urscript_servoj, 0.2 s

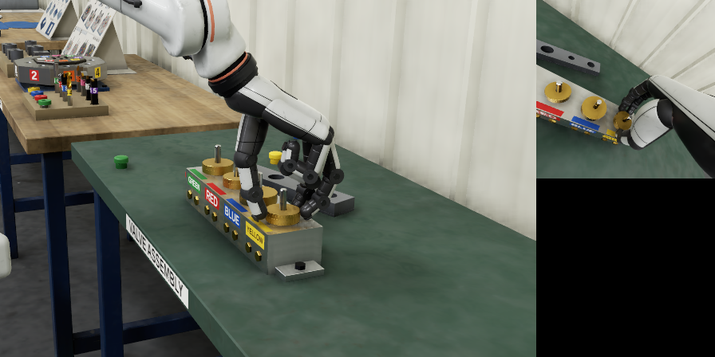R joints 74 20 88 19 57 -78, 343 -584 932, 0 0 -100, 88 -48 0, 43, tips 17 33 176, 35 96 179, 9 99 178, -14 61 79, -31 59 72. Torso joints 378. Base. Camera -371 -1202 1275, 71 64 -31, 68 -73 3
servoj([1.2889, 0.3525, 1.5402, 0.3300, 1.0032, -1.3623])
rq_move(175)
set_thumb([0.017, 0.033, 0.176])
set_index([0.035, 0.096, 0.179])
set_middle([0.009, 0.099, 0.178])
set_ring([-0.014, 0.061, 0.079])
set_little([-0.031, 0.059, 0.072])
set_torso([0.378])
set_base([0.000, 0.000, 0.0000])

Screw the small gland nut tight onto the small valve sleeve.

servoj([1.2833, 0.3408, 1.5262, 0.3069, 1.0206, -1.3333])
rq_move(151)
set_thumb([0.019, 0.026, 0.176])
set_index([0.034, 0.107, 0.178])
set_middle([0.009, 0.106, 0.178])
set_ring([-0.014, 0.060, 0.081])
set_little([-0.031, 0.058, 0.074])
set_base([0.000, 0.000, 0.0002])
